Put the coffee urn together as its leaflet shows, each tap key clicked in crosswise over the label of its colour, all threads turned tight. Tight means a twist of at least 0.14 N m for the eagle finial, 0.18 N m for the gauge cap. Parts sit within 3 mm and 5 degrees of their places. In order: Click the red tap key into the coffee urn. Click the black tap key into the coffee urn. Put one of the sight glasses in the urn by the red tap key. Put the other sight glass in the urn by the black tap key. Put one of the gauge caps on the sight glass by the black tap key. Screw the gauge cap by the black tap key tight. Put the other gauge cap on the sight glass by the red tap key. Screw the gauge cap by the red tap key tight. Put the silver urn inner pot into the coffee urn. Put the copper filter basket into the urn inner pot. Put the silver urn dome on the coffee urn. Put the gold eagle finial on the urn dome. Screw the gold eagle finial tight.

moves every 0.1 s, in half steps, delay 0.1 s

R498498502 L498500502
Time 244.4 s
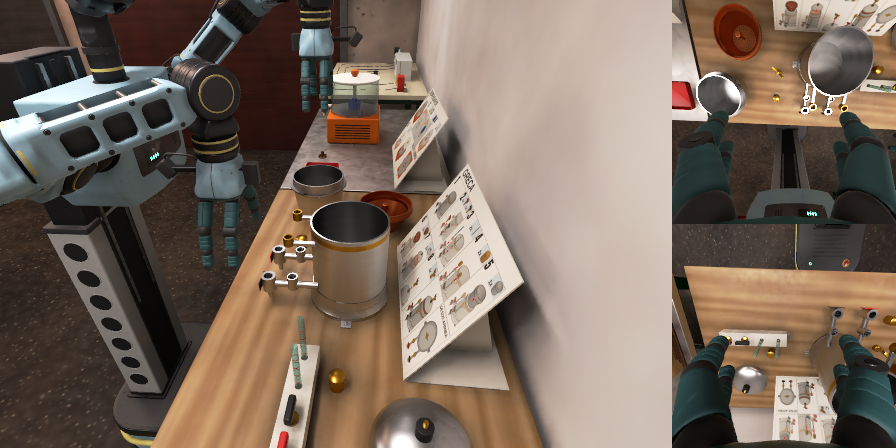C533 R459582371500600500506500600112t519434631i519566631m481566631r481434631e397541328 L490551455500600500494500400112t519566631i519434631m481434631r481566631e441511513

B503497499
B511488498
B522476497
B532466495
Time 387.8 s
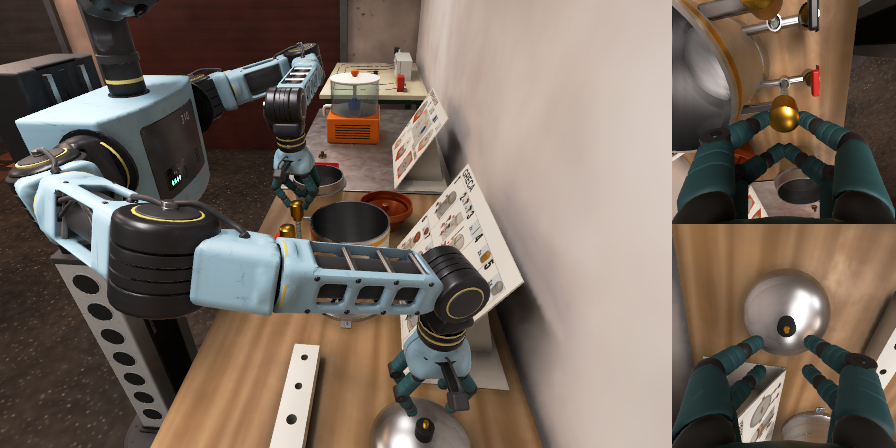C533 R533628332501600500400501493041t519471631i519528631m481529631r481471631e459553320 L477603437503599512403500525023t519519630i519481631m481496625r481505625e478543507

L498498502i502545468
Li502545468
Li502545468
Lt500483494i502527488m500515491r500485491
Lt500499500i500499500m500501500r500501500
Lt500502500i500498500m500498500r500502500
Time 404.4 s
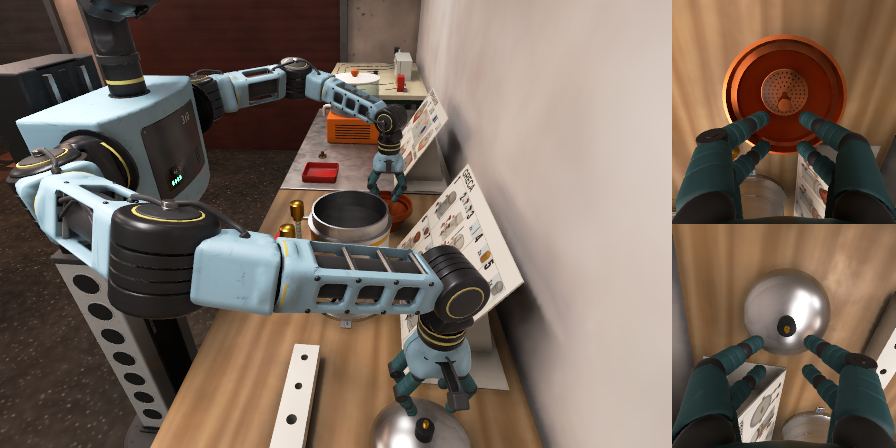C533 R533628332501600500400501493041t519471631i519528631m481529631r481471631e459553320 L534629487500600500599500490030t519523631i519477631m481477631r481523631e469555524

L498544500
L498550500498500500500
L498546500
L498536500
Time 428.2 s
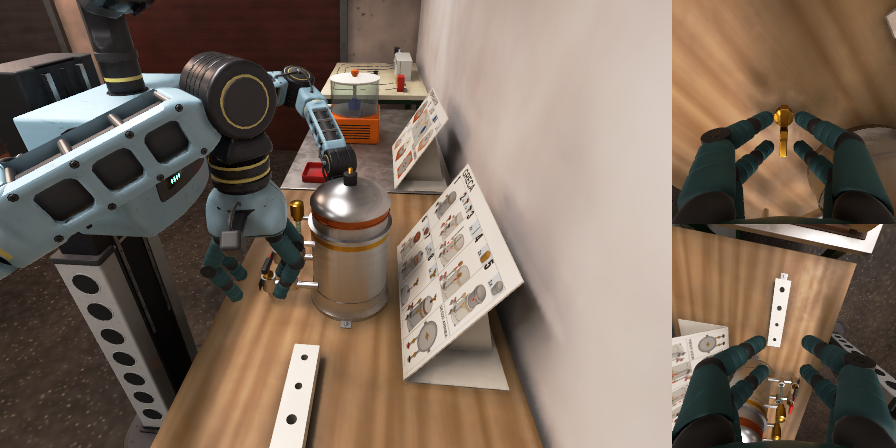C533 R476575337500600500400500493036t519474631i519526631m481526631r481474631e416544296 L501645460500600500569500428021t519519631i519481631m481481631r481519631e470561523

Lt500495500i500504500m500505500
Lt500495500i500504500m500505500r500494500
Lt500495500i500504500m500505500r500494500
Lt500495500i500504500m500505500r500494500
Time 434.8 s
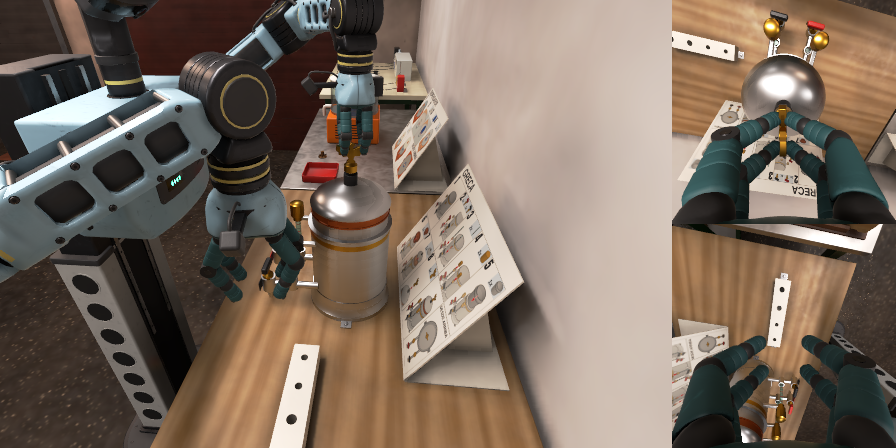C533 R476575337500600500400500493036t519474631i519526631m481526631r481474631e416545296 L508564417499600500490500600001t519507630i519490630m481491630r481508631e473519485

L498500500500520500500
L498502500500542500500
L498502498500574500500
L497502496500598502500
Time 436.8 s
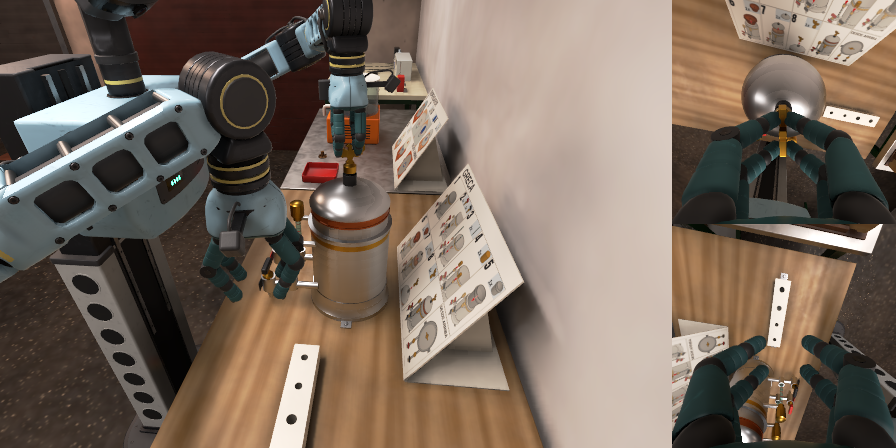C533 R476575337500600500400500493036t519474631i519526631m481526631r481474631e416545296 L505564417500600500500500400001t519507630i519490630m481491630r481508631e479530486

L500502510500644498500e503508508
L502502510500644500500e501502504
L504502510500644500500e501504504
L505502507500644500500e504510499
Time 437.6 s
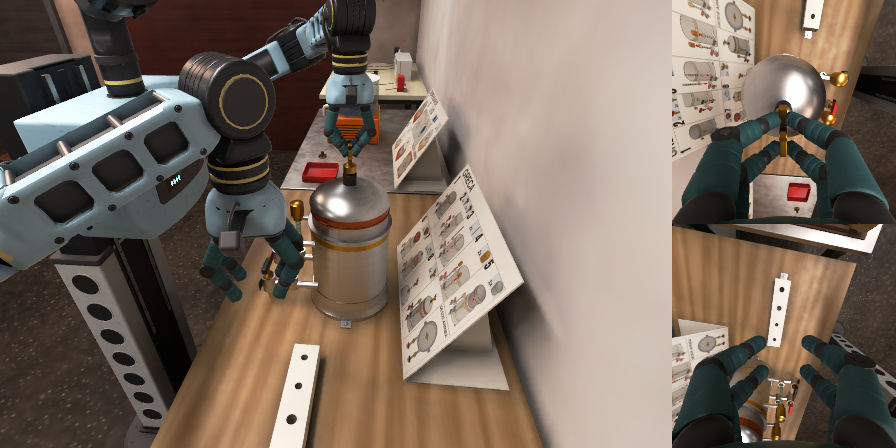C533 R476575337500600500400500493036t519474631i519526631m481526631r481474631e416545296 L506565418500600499401500511001t519507630i519490630m481491630r481508631e479530488

L504502501500622500500
L504502499500598500500
L502502500498562500500
hold
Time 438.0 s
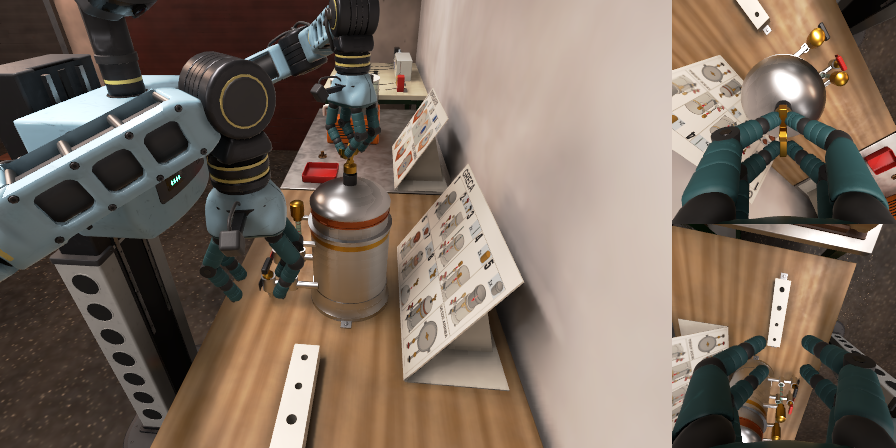C533 R476575337500600500400500493036t519474631i519526631m481526631r481474631e416545296 L507565418500600500434500575001t519507630i519490630m481491630r481508631e480532486

hold
L498502502500502500500
hold
hold
L498498502
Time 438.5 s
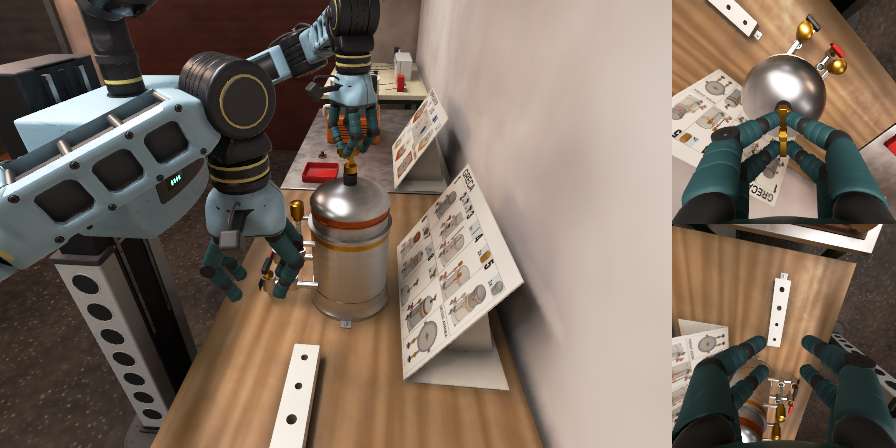C533 R476575337500600500400500493036t519474631i519526631m481526631r481474631e416545296 L507565418500600500445500583001t519507630i519490630m481491630r481508631e480533486

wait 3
L498500502t500484492i500528482m500529482r500471482
Lt500497499i500505498m500505498r500495498
Lt500502500i500498500m500498500r500502500
Lt500503500i500496500m500496500r500504500
Lt500508500i500493500m500493500r500509500
Lt500514500i500486500m500487500r500515499
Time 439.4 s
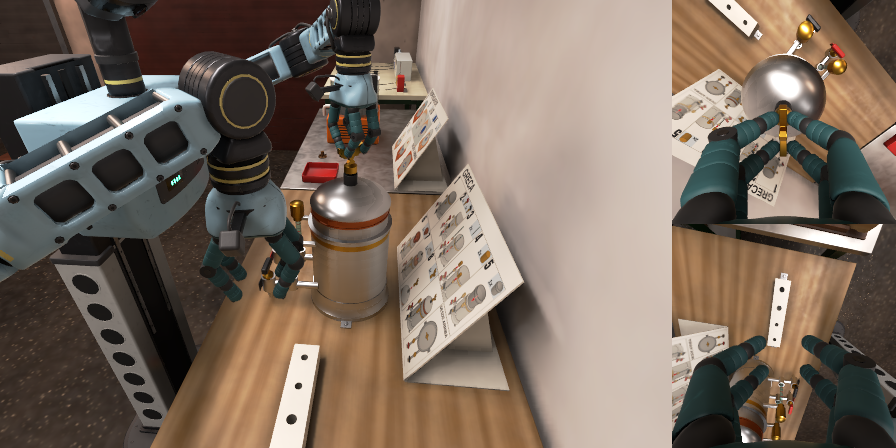C533 R476575337500600500400500493036t519474631i519526631m481526631r481474631e416545296 L507565418500600500444500583008t519511630i519487630m481487631r481511631e480533486

Li500491501m500490500r500512500
Lt500507501m500494500r500506500
hold
hold
L498490502500498500500
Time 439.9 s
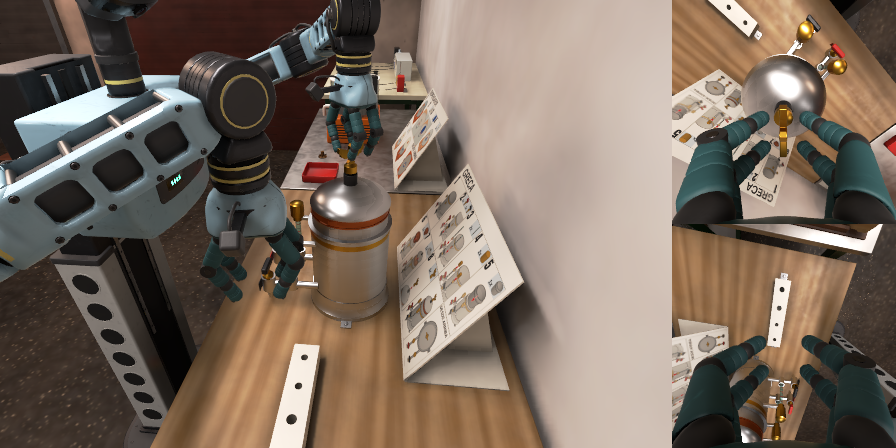C533 R476575337500600500400500493036t519474631i519526631m481526631r481474631e416545296 L507565418499600500444500583031t519524631i519477631m481477631r481523631e480533486

L498470502500492500500
L496458503500478500500e488470490
L496464503500448500500e483460493
L496480503502416500500e483464497
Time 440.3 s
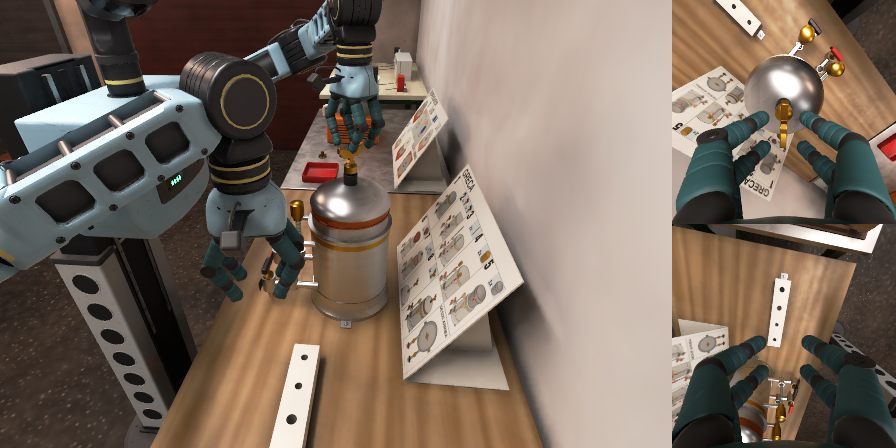C533 R476575337500600500400500493036t519474631i519526631m481526631r481474631e416545296 L507560418499600500438500579031t519524631i519477631m481477631r481523631e480531485

L496492503500386500500
L496496501500370500500
L496498501500362498500
L496498501500360498500
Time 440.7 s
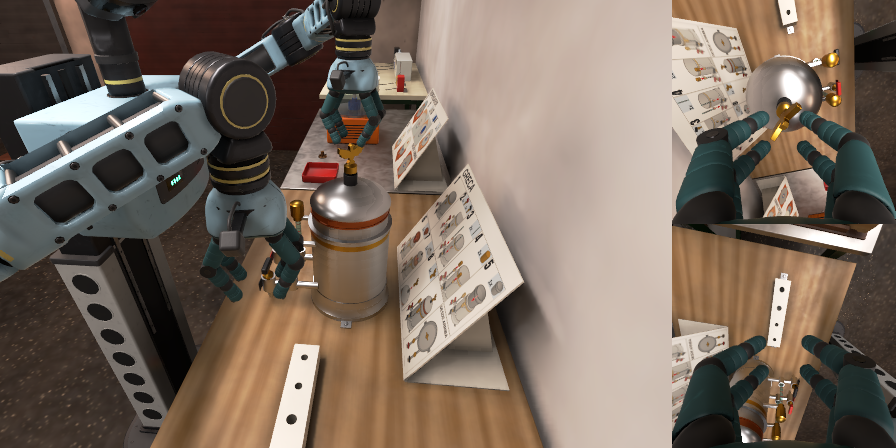C533 R476575337500600500400500493036t519474631i519526631m481526631r481474631e416545296 L507559418499600500403499525031t519524631i519477631m481477631r481523631e477526485

L496500503500360500500e488478500
L496500503500358500500
L496500503500358500500
L496498501500358500500
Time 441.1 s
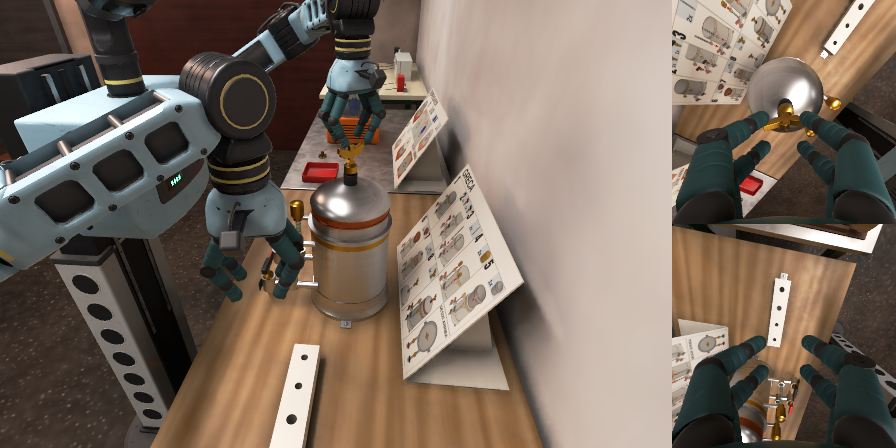C533 R476575337500600500400500493036t519474631i519526631m481526631r481474631e416545296 L507559418500600500416500446031t519524631i519477631m481477631r481523631e475522485

L496498501500358500500
L496498501500358500500e483474495
L496498503500358498500
L496498503500360498500
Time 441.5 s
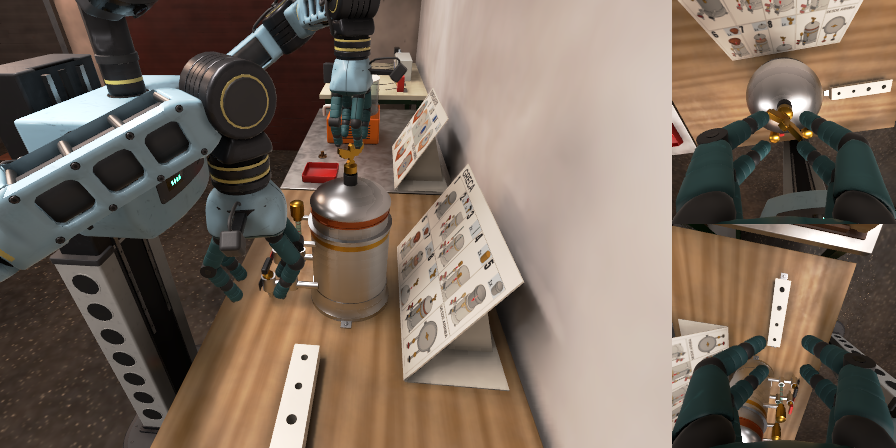C533 R476575337500600500400500493036t519474631i519526631m481526631r481474631e416545296 L506559417499600500484500401031t519524631i519477631m481477631r481523631e473519485

L496498503500360500500
L496500501500364500500
L496500501500376500500e482478489
L496510503500402500500
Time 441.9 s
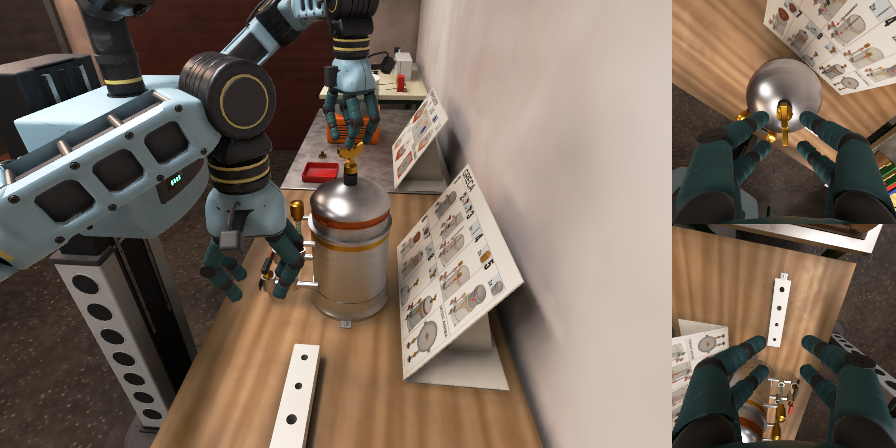C533 R476575337500600500400500493036t519474631i519526631m481526631r481474631e416545296 L506559417500600500561500421031t519524631i519477631m481477631r481523631e470515484

L496526503500438500500
L496536503
L498530502
hold
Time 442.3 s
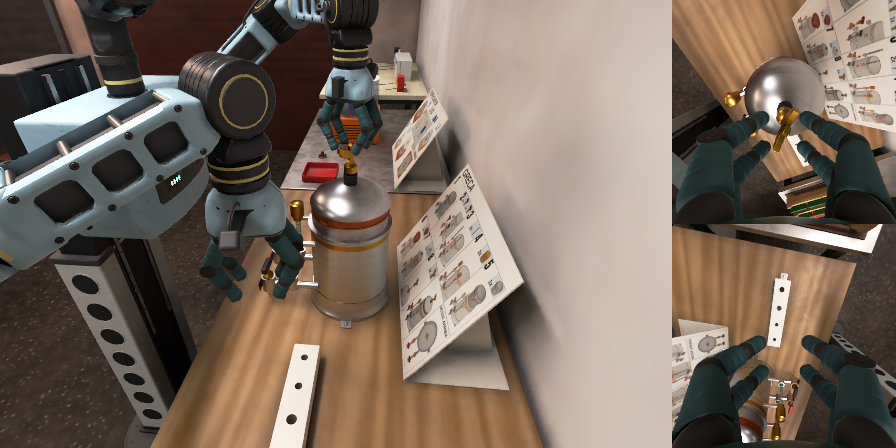C533 R476575337500600500400500493036t519474631i519526631m481526631r481474631e416545296 L506563417500600500585500447031t519524631i519477631m481477631r481523631e468513484

hold
hold
hold
Lt500494500i500505500m500505500r500495500
hold
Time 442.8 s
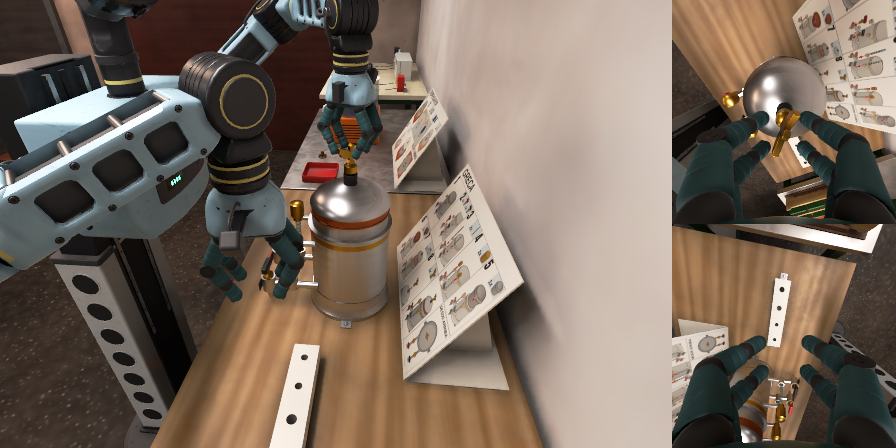C533 R476575337500600500400500493036t519474631i519526631m481526631r481474631e416545296 L506564417500600500585500447030t519523631i519477631m481477631r481523631e469513484

Lt500494500i500505500r500495500
Lt500500499i500505500m500500501r500495500
Li500505500m500499500r500495500
Li500505500r500495500
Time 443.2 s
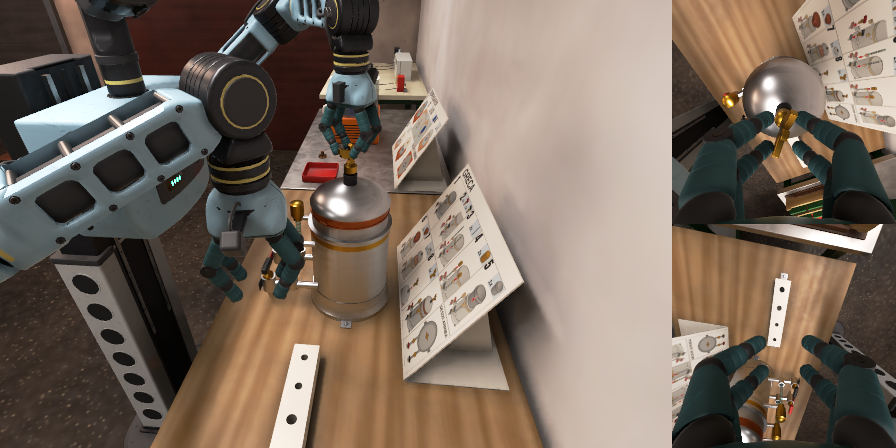C533 R476575337500600500400500493036t519474631i519526631m481526631r481474631e416545296 L506564417500600500585500447020t519519631i519483631m481480631r481517631e469513484

Li500505500r500495500
L498500502500502500500i500505500r500495500
L498500502500506500500t500501500i500505500r500495500
L498500502500514500500i500505500r500495500
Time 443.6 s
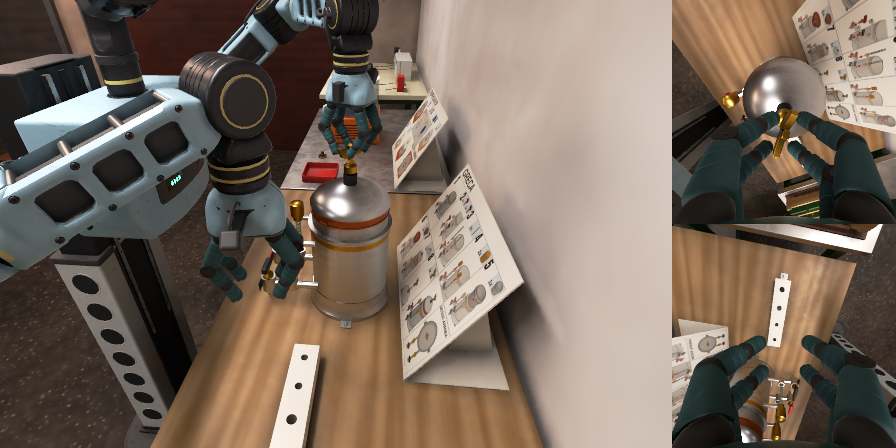C533 R476575337500600500400500493036t519474631i519526631m481526631r481474631e416545296 L506564417500600500584500447015t519520631i519489631m481480631r481511631e469513484

L498500502500534500500i500505500r500495500
L499500504500558500500m500501500r500497500
L499500504500590500500t500488496i500517491m500519493r500483491
L497502505500614500500t500476490i500532477m500536481r500468477e514518508
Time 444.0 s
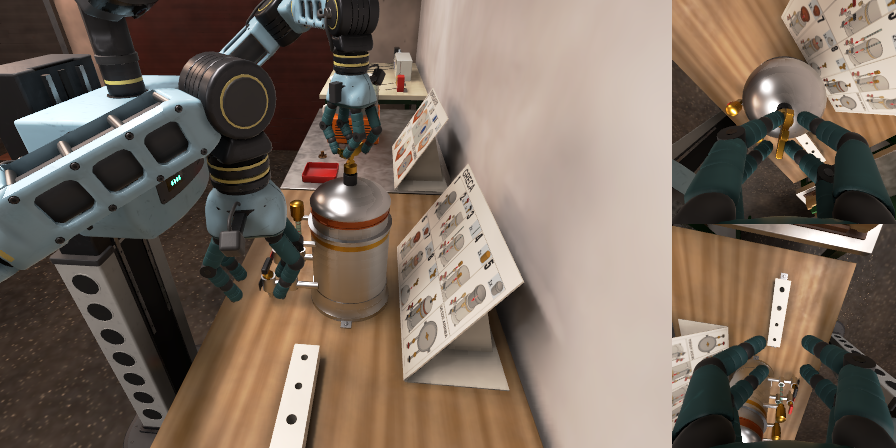C533 R476575337500600500400500493036t519474631i519526631m481526631r481474631e416545296 L506564417500600501570501429011t519521631i519493632m481480631r481507631e470515484

L496502503498628500500t500470483i500539464m500543469r500461464
L496500503498634500500t500474485m500539471
L498500502498634500500t500475486
L498500502500636500500
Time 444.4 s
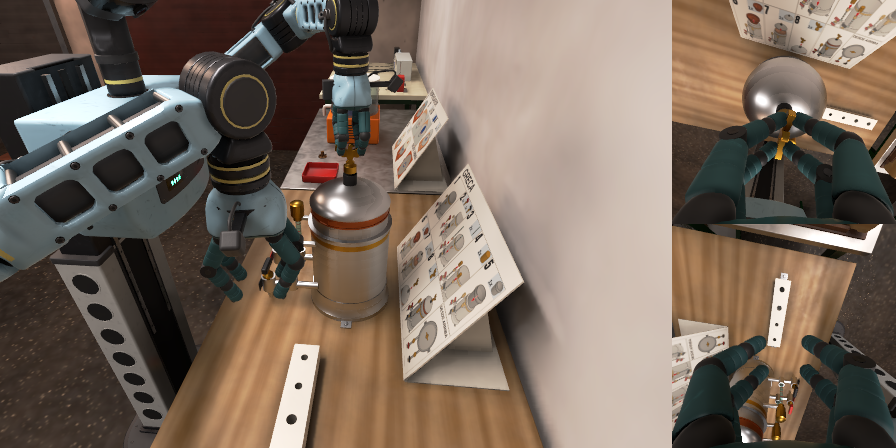C533 R476575337500600500400500493036t519474631i519526631m481526631r481474631e416545296 L506565417500600500504500400001t519514628i519497630m481487629r481504630e472518486

L498502502500636500500e513522502
L498502502500636500500
L498502502498634500500
L498502502500634500500
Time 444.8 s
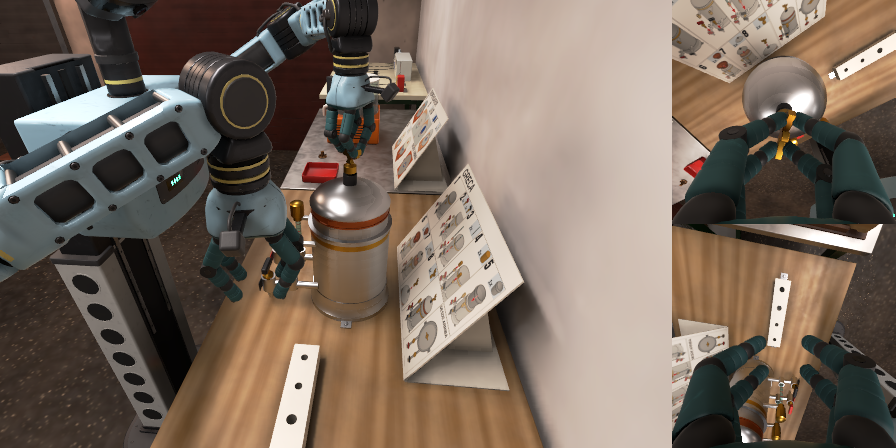C533 R476575337500600500400500493036t519474631i519526631m481526631r481474631e416545296 L506565417500600501431500427001t519514628i519497630m481487629r481504630e475522486

L498502502500636500500
L498502502500636500500
L498502502500636500500e510520498
L498502502500636502500
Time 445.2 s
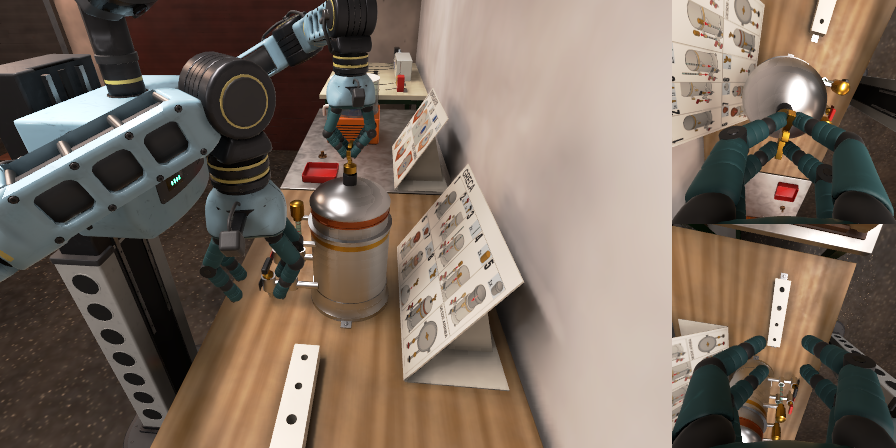C533 R476575337500600500400500493036t519474631i519526631m481526631r481474631e416545296 L506565417500600500400500498001t519514628i519497629m481487629r481504630e477526486

L498502502500636500500
L498502502500632502500
L498502502500616500500
L498502502500594500500e506510497
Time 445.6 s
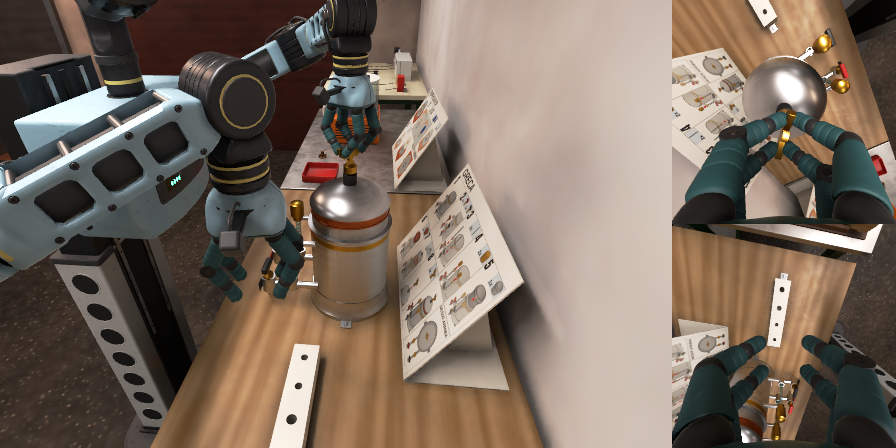C533 R476575337500600500400500493036t519474631i519526631m481526631r481474631e416545296 L506565417500600500428500570001t519514628i519497629m481487629r481504630e479530486

L498502502500558500500
hold
L498502502500510502500
hold
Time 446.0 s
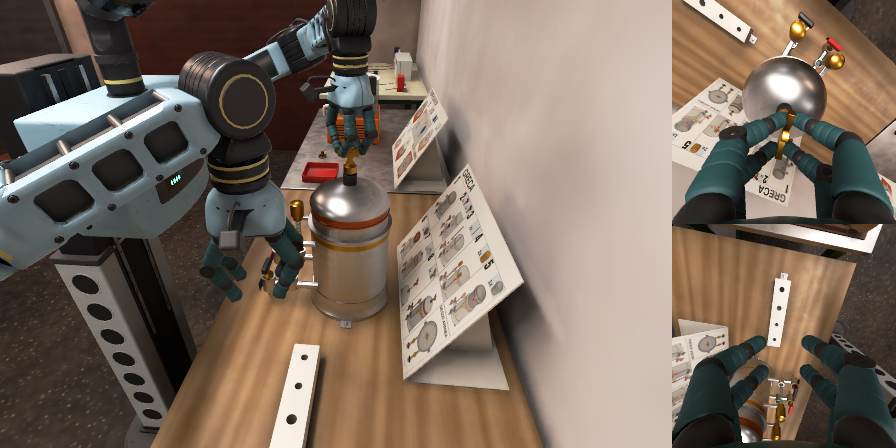C533 R476575337500600500400500493036t519474631i519526631m481526631r481474631e416545296 L506565417500600500455500589001t519514628i519497629m481487629r481504630e479531486

L498502502500500500500
hold
hold
Lt500487495i500522486m500522489r500477486
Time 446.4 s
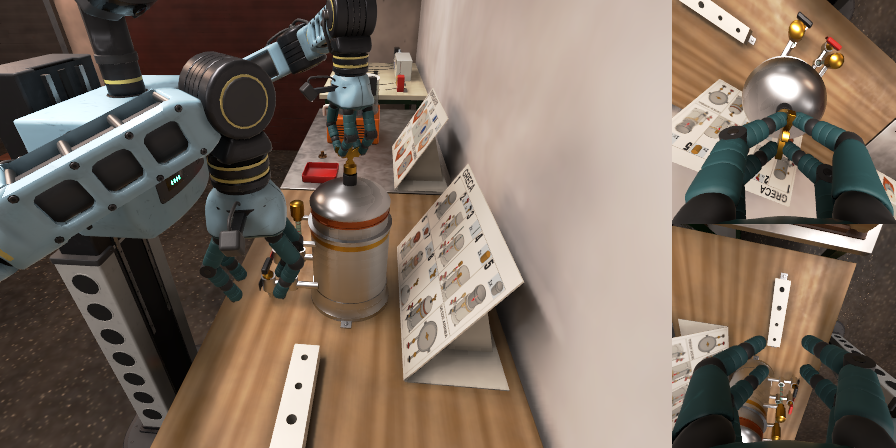C533 R476575337500600500400500493036t519474631i519526631m481526631r481474631e416545296 L506565417500600500456500590001t519515628i519497629m481487629r481504630e479531486

Lt500499500i500499500m500501500r500501500
Lt500502500i500498500m500498500r500502500
Lt500503500i500497500m500497500r500503500
hold
hold
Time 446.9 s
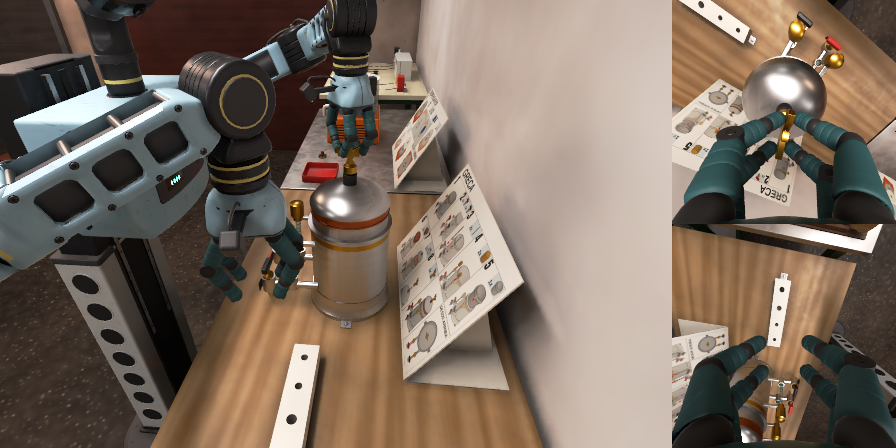C533 R476575337500600500400500493036t519474631i519526631m481526631r481474631e416545296 L506565417500600500456500590007t519517629i519494630m481484630r481508630e479531486

L496486503500496500500m500501500
L496464503500490500500t500498500m500502500
L496454503500466500500t500497500i500493500m500501500r500507500
L496464503500432500500i500492500r500508500
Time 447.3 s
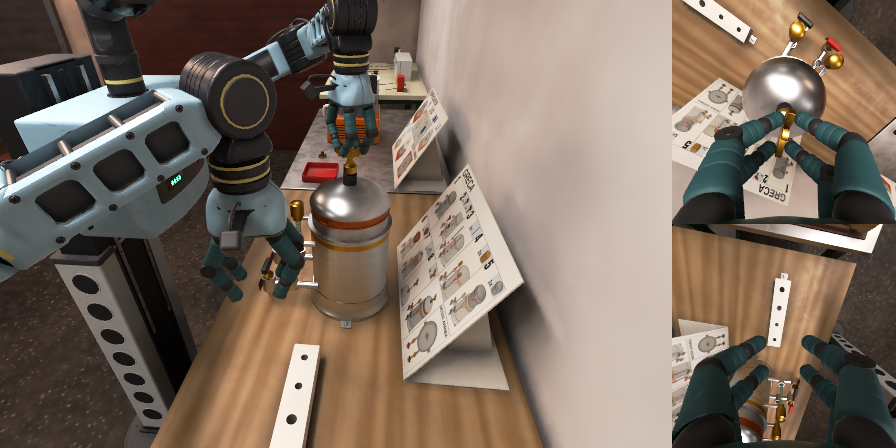C533 R476575337500600500400500493036t519474631i519526631m481526631r481474631e416545296 L506563417500600500454500589009t519518629i519493630m481484630r481508630e479530485

L498482502500396500500t500500501i500491501m500499501r500508501
L498494502500372500500t500502502i500493501m500498501r500506501e488478500
L498498502500358500500m500498501
L499500504500352498500t500502501m500498501
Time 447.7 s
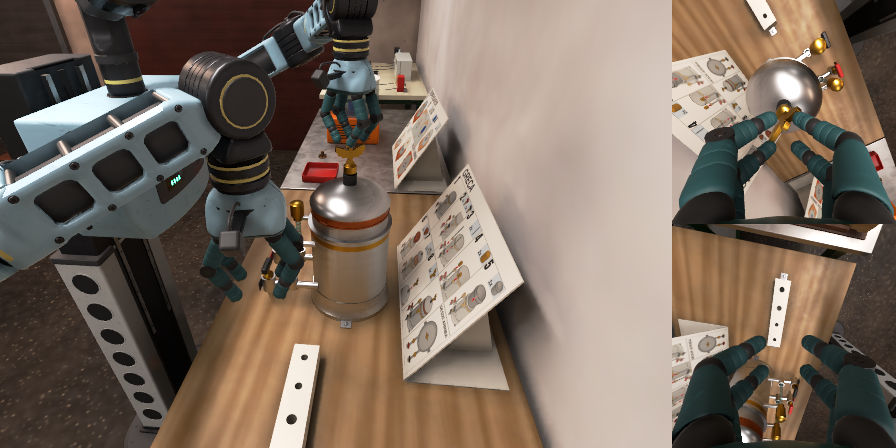C533 R476575337500600500400500493036t519474631i519526631m481526631r481474631e416545296 L506559417500600500417499555016t519517630i519484630m481483630r481516631e478527484

L498500502500350498500
L499500504500350498500i500499500
L498498502498350498500m500499500e486476500
L496498503498350500500
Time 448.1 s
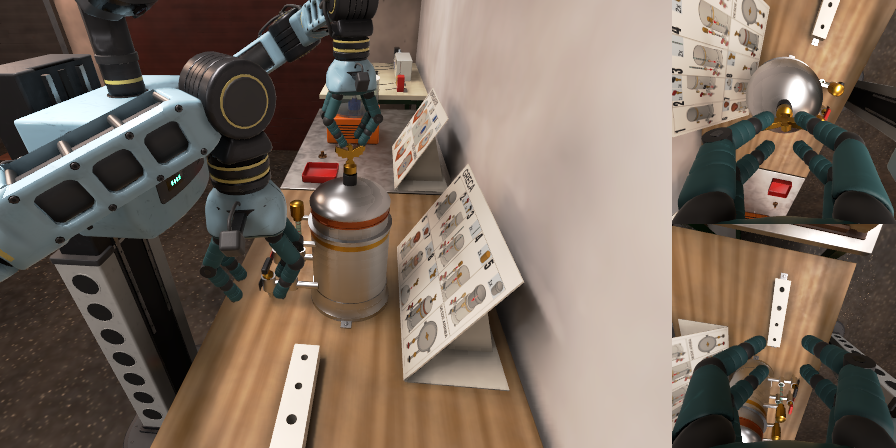C533 R476575337500600500400500493036t519474631i519526631m481526631r481474631e416545296 L506559417500600501404500472020t519518631i519482631m481482631r481518631e476523485

L496498503500350500500
L496498503500350500500
L498498502500350498500e481474495
L498500502500350498500
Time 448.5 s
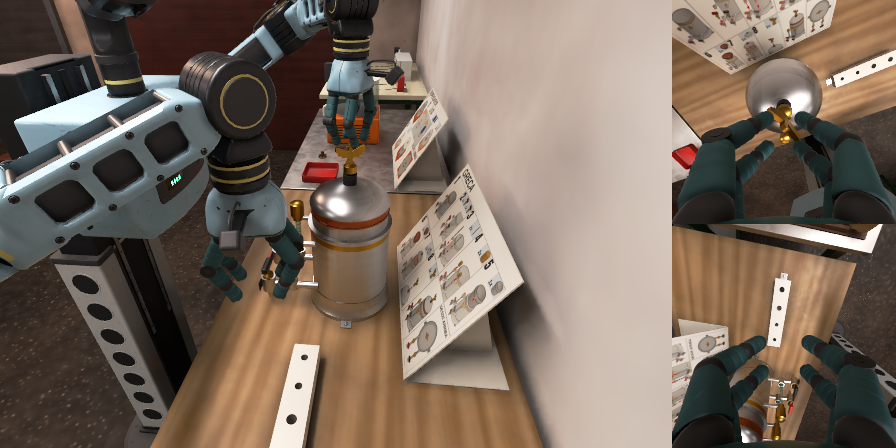C533 R476575337500600500400500493036t519474631i519526631m481526631r481474631e416545296 L506559417500600500461500408021t519519631i519481631m481481631r481518631e473519485

L498500502500350500500
L496500503500350500500e480472491
L498498502500350500500
L498498502500350500500
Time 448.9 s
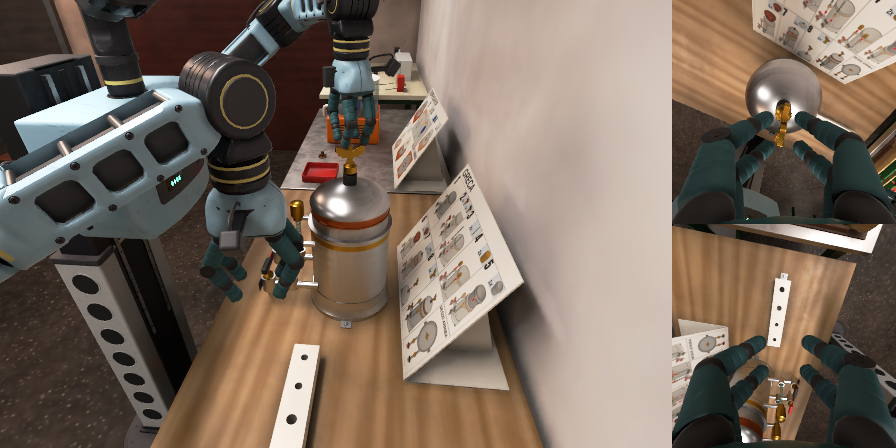C533 R476575337500600500400500493036t519474631i519526631m481526631r481474631e416545296 L506559417500600500546500411021t519519631i519481631m481481631r481518631e470515484

L498498502500350500500
L498498502500350498500e473474486
L497500505500350498500
L496500503500350500500
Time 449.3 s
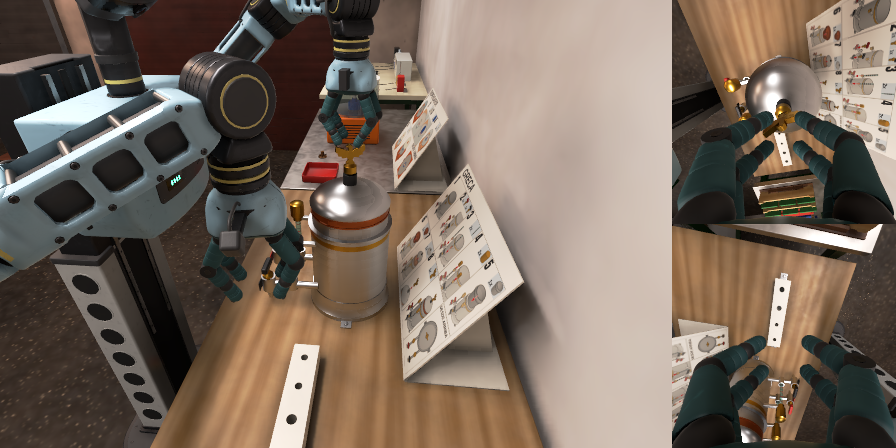C533 R476575337500600500400500493036t519474631i519526631m481526631r481474631e416545296 L506559417500600500598500479021t519519631i519481631m481481631r481518631e466510482

L497498505500350500500
L498498502500350500500e469474475
L498498502500350500500e477480482
L498498502500350500500e485488486
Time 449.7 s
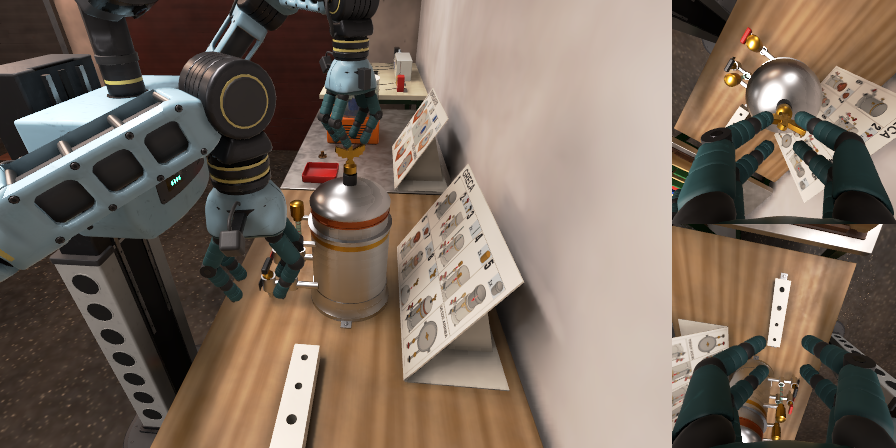C533 R476575337500600500400500493036t519474631i519526631m481526631r481474631e416545296 L506559417500600500578500562021t519519631i519481631m481481631r481518631e461505479

L498500502500356500500e495496495
L498500502500368500500
L498512502500398498500
L498530502500438498500
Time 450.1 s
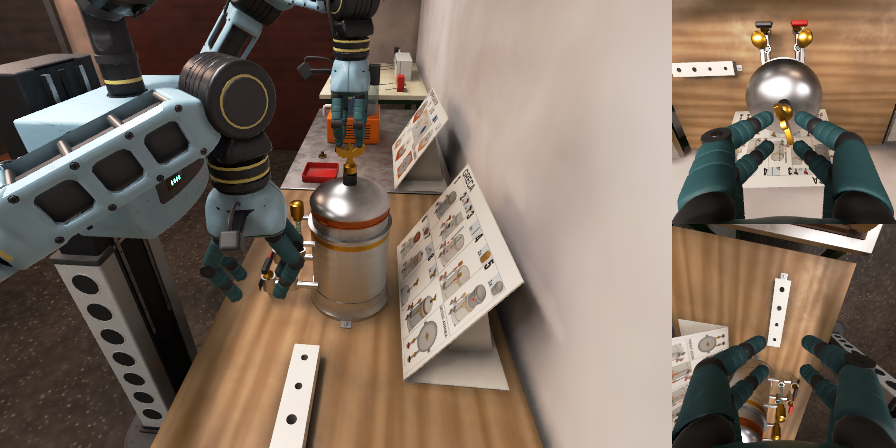C533 R476575337500600500400500493036t519474631i519526631m481526631r481474631e416545296 L506559417500600500505500600021t519519631i519481631m481481631r481518631e459503477

L496538503500472500500
L497528505
L499512504498498500500
hold
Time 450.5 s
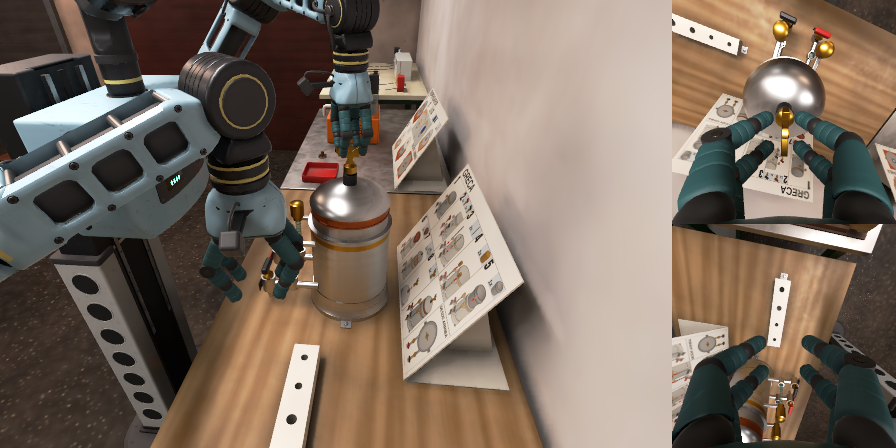C533 R476575337500600500400500493036t519474631i519526631m481526631r481474631e416545296 L506564417500600501477499597021t519519631i519481631m481481631r481518631e458503477

hold
hold
hold
Lt500495500i500504500m500505500r500495500
hold
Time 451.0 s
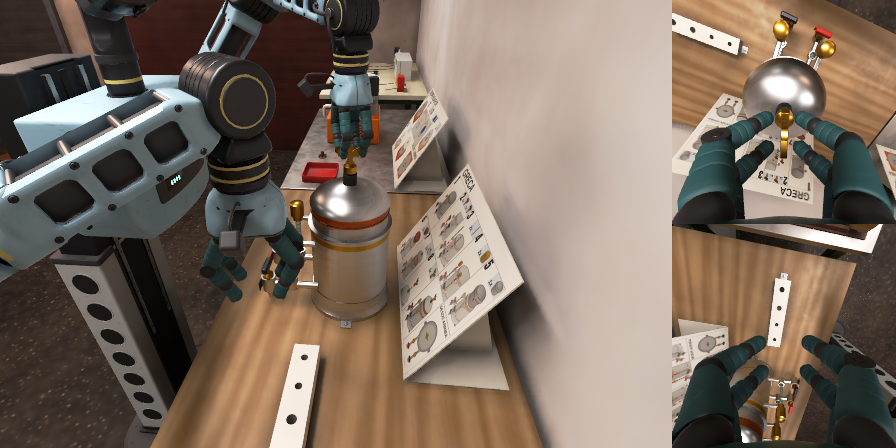C533 R476575337500600500400500493036t519474631i519526631m481526631r481474631e416545296 L506564417500600500477500597021t519519631i519481631m481481631r481518631e458503477

Lt500495500i500504500m500505500r500495500
Lt500495500i500504500m500505500r500495500
Lt500495500i500504500m500505500r500495500
L498500502500502500500t500495500i500504500m500505500r500495500
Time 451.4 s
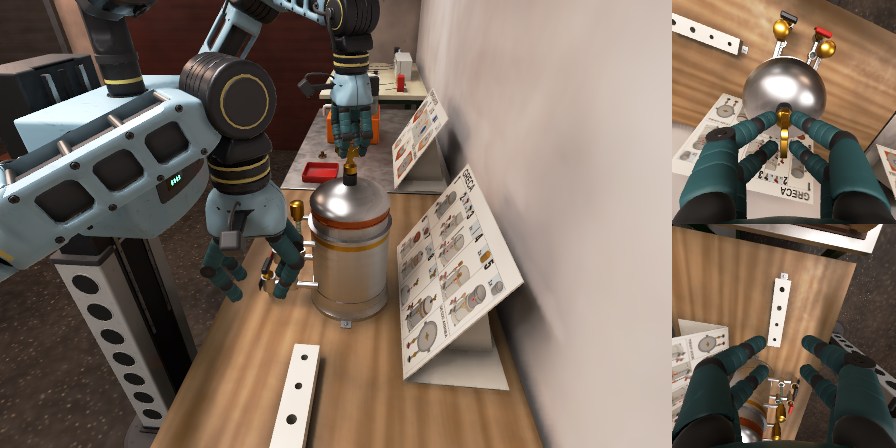C533 R476575337500600500400500493036t519474631i519526631m481526631r481474631e416545296 L506564417500600500477500597011t519513631i519486631m481486631r481513631e458503477

L498500502500506500500t500501500i500504500m500505500r500494500
L498500500500516500500i500504501m500500499r500499500
L498500500500534500500t500493497i500508497m500510496r500490496
L498502502500558500500t500480490i500525485m500527484r500472483
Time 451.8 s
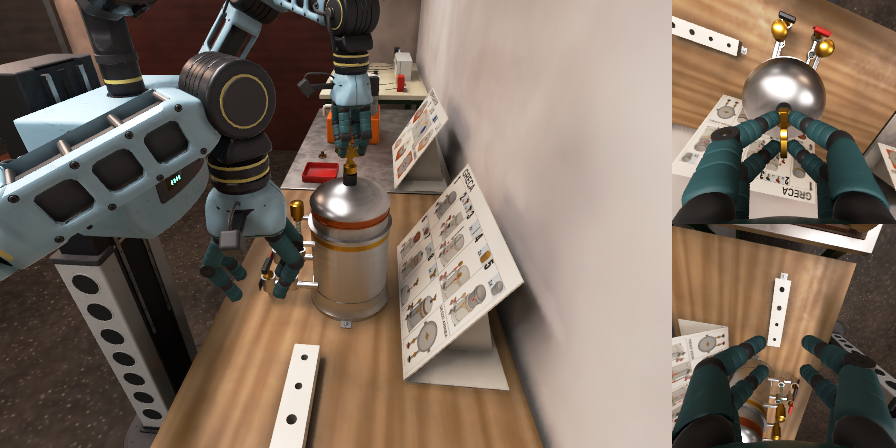C533 R476575337500600500400500493036t519474631i519526631m481526631r481474631e416545296 L506564417500600500481500598007t519512631i519489631m481489632r481511632e458503477

L498502502500592500500t500470482i500538470m500540470r500459468
L498502502500620500500t500470480i500541465m500542464r500457462
L498500502500636500500r500458463
L498500502500642500500m500541465
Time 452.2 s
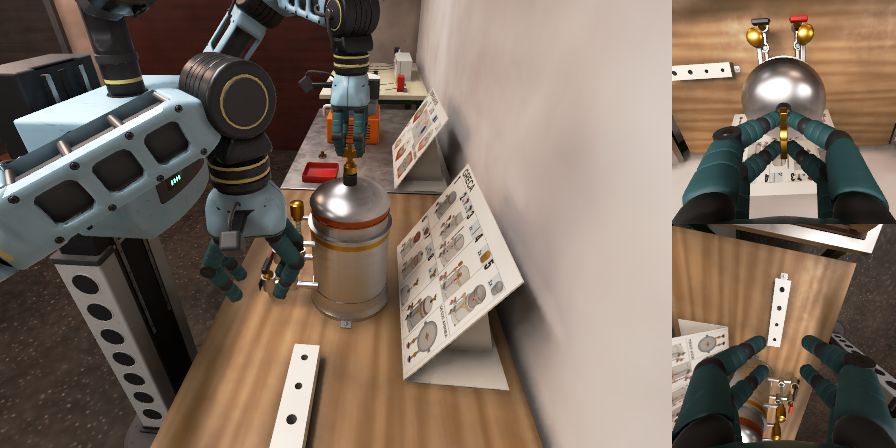C533 R476575337500600500400500493036t519474631i519526631m481526631r481474631e416545296 L506565417500600500527500596001t519508630i519491630m481492630r481509631e462506480

L498502502500644500500
L496502501500646500500e524528512
L496504503500646500500
L496504503500646500500
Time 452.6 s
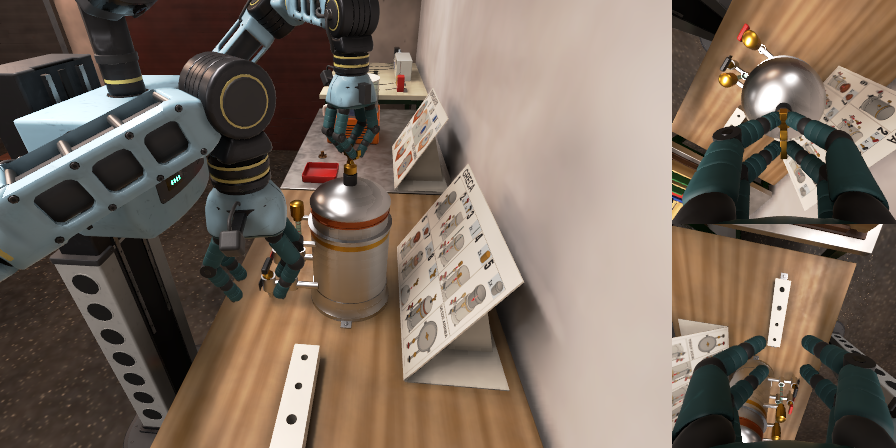C533 R476575337500600500400500493036t519474631i519526631m481526631r481474631e416545296 L506565417500600500590500544001t519508630i519491630m481492630r481508631e467511483

L496504503500644500500
L496504503500644500500
L496504503500646500500e519526505
L496504503500646500500
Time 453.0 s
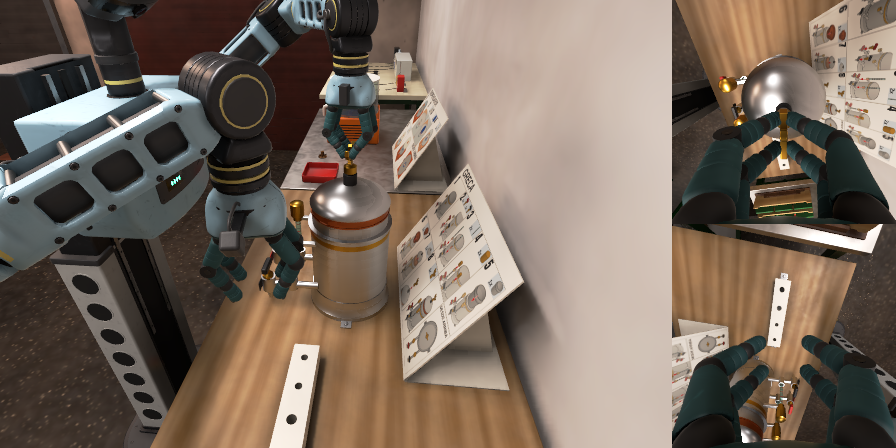C533 R476575337500600500400500493036t519474631i519526631m481526631r481474631e416545296 L506565417500600500592500462001t519508630i519491630m481492630r481509631e471516485

L497504505500646500500
L497504505500646500500
L497504505500644500500
L499504504500644500500e516524501
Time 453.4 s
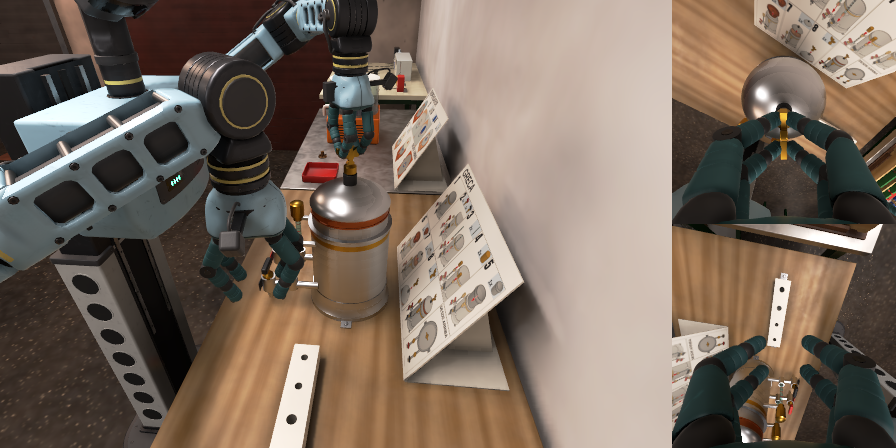C533 R476575337500600500400500493036t519474631i519526631m481526631r481474631e416545296 L506565417500600500531500405001t519508630i519491630m481492630r481509631e474520486

L499504504500644500500
L499504504500646500500
L499504504500646500500
L499504504500646500500
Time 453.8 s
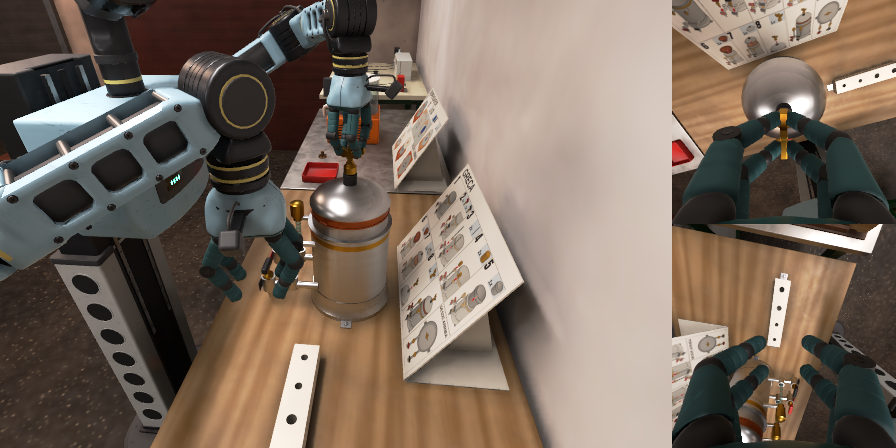C533 R476575337500600500400500493036t519474631i519526631m481526631r481474631e416545296 L506565417500600500450500414001t519508630i519491630m481492630r481509631e476524487

L499504504500646500500e510520498
L501504504500646500500
L500504502500646500500
L500504502500644500500
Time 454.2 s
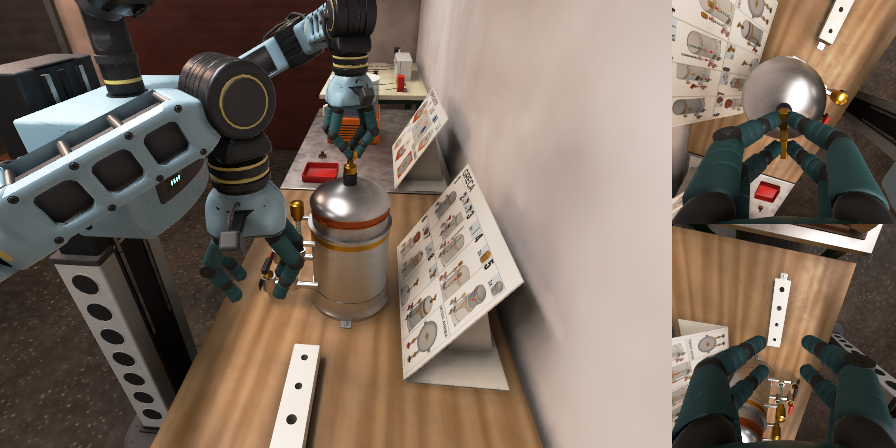C533 R476575337500600500400500493036t519474631i519526631m481526631r481474631e416545296 L506565417500600500402500482001t519508630i519491630m481492630r481509631e478528487

L500504502500644500500
L500504502500642500500
L500504502502624500500e505512495
L498504502502598500500
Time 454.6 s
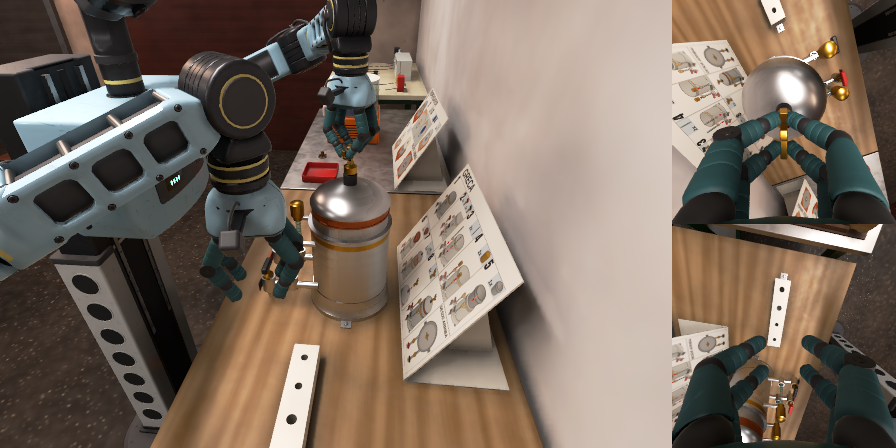C533 R476575337500600500400500493036t519474631i519526631m481526631r481474631e416545296 L506565417500600500421500561001t519508630i519491630m481492630r481509631e480532486

L498504502500560500500
hold
hold
hold
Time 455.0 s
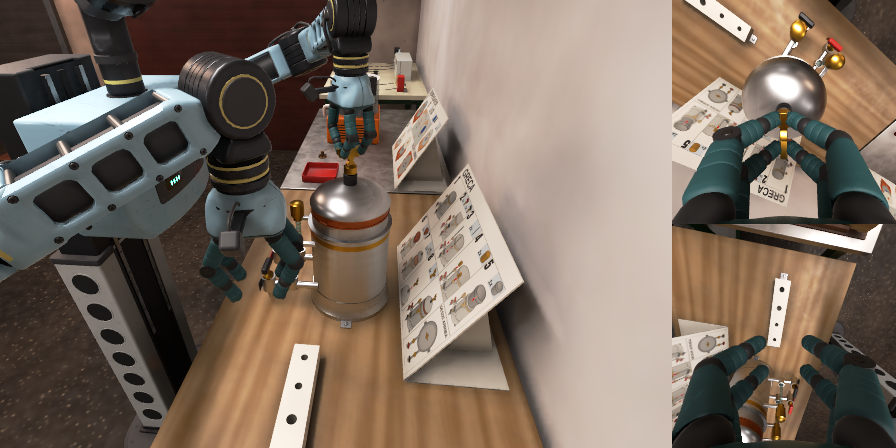C533 R476575337500600500400500493036t519474631i519526631m481526631r481474631e416545296 L506565417500600500455500589001t519508630i519491630m481492630r481508631e480533486

hold
L498500502500500500500
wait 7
Lt500479488i500532478m500532477r500467477
Lt500494497i500510495m500511495r500489495
Lt500501500i500499500m500499500r500501500
L498500502t500503500i500497500m500497500r500503500
Lt500505500i500495500m500495500r500506500
